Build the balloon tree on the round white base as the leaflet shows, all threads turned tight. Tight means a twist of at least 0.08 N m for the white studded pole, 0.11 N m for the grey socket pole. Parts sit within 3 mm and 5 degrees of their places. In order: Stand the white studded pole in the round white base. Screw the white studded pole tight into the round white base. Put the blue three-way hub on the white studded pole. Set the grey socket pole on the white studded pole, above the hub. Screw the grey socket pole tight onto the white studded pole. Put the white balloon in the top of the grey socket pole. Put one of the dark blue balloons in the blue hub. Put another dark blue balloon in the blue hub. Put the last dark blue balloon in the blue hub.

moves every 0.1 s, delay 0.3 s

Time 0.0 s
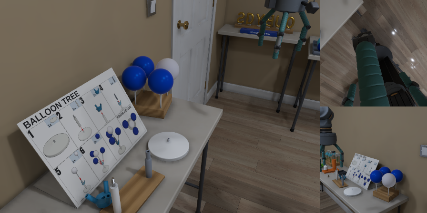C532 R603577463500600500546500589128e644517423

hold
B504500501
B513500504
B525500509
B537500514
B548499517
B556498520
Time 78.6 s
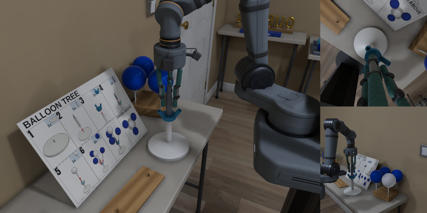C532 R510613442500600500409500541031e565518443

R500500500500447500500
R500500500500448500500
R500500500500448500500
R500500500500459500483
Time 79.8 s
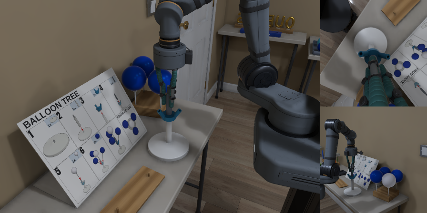C532 R510613442500600500440500420021e565519444

R500500500500552500500
R500500500500552500500
R500500500500552500500
R501500500500552500500e500500501
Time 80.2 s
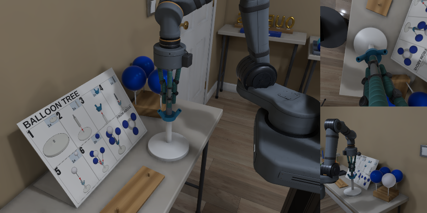C532 R510613442500600500405500469021e565518444

R501500500500553500500
R501500500500553500500
R500500500500553499500
R500500500500552499500
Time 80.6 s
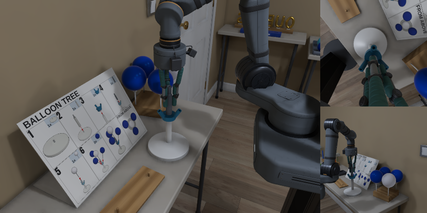C532 R510613442500600500411500545021e565518444

R501500500500553500500
R501500500500552500500
R500500500500552500500
R500500500500552499500
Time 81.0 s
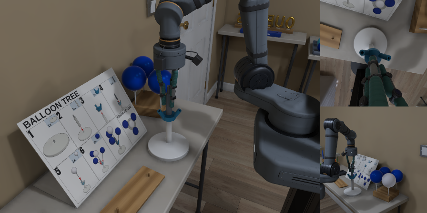C532 R510613442500600500469500595021e565518442

R500500500500553500500
R501500500500552500500
R500500500500553500500
R500500500500553500500
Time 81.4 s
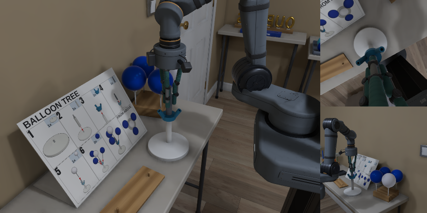C532 R510613442500600500545500589021e565517440

R500500500500552500500
R500500500500552500500e499500497
R500500500500552500500
R501500500500552500500
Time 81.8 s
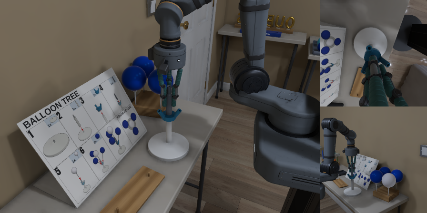C532 R510613442500600500595500531021e564517437

R500500500500553500500
R500500500500553500500
R500500500500552500500
R500500500500552500500
